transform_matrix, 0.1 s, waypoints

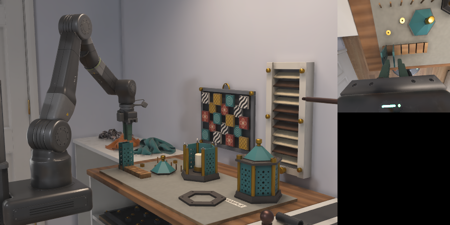R 467 186 984, 0 0 -100, 1 -100 0, 22. Base. Camera -364 -1486 1325, 53 84 -12, 85 -53 -1
matrix: 1.000 0.013 0.002 0.467 0.013 -1.000 0.002 0.186 0.002 -0.002 -1.000 0.984; gripper: 0.022
base: 0.000 0.000 0.000

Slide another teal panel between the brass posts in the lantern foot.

matrix: 1.000 0.013 0.002 0.467 0.013 -1.000 0.001 0.186 0.002 -0.001 -1.000 0.964
